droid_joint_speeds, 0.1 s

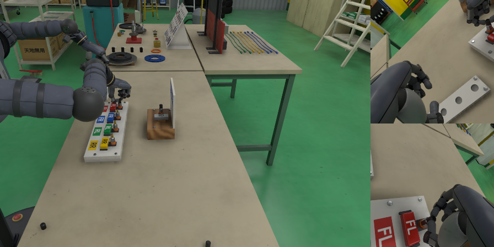R joints 77 1 -92 92 43 -64 60, 484 183 57, 4 4 -100, 77 64 5, 2, tips 18 34 106, 18 57 108, 6 45 63, -10 43 56, -22 42 51. L joints 121 110 -119 126 80 -57 4, 400 418 124, 6 -1 -100, -96 26 -6, 14, tips 17 -27 106, 18 -67 108, 7 -44 74, -10 -40 66, -21 -39 60. Torso joints 655. Base. Camera 478 -925 621, 22 82 -52, 97 -24 3

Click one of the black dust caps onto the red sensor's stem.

[0.01, 0.00, -0.01, 0.00, 0.01, 0.00, -0.05, 1.00, -0.010, -0.082, 0.051, -0.020, 0.075, 0.053, 0.000, 0.000, 0.000, 0.000, 0.000, 0.000, 0.000, 0.000, 0.000, 0.00, 0.00, 0.00, 0.00, 0.00, 0.00, 0.00, 0.86, 0.000, 0.000, 0.000, 0.000, 0.000, 0.000, 0.000, 0.000, 0.000, 0.000, 0.000, 0.000, 0.000, 0.000, 0.000, 0.000, 0.000, 0.000, 0.00]
